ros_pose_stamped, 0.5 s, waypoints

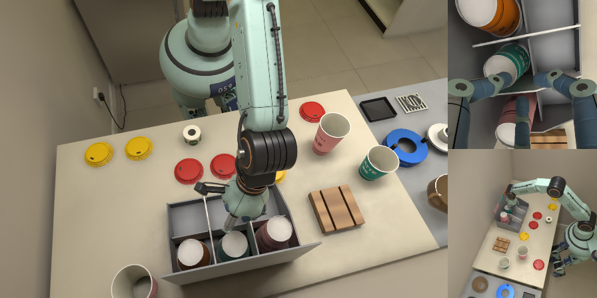R 511 -302 188, 3 -22 -97, -41 89 -22, 30, tips 0 -23 146, 20 12 146, -20 12 146. Base. Camera 637 -426 823, -39 28 -88, 58 82 0
pose: {position: {x: 0.5110, y: -0.3017, z: 0.1881}, orientation: {x: 0.211, y: -0.971, z: 0.112, w: 0.007}}
gripper: {position: 0.0305}
thumb: {thumb_x: 0.0000, thumb_y: -0.0228, thumb_z: 0.1459}
index: {index_x: 0.0204, index_y: 0.0121, index_z: 0.1456}
middle: {middle_x: -0.0201, middle_y: 0.0115, middle_z: 0.1458}
base: {forward: 0.0000, left: 0.0000, turn_left: 0.000}

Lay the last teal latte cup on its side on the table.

pose: {position: {x: 0.5334, y: -0.1017, z: 0.1798}, orientation: {x: 0.426, y: -0.866, z: 0.215, w: 0.149}}
gripper: {position: 0.0299}
thumb: {thumb_x: 0.0000, thumb_y: -0.0233, thumb_z: 0.1465}
index: {index_x: 0.0198, index_y: 0.0116, index_z: 0.1465}
middle: {middle_x: -0.0204, middle_y: 0.0111, middle_z: 0.1465}
base: {forward: -0.0001, left: 0.0000, turn_left: 0.000}
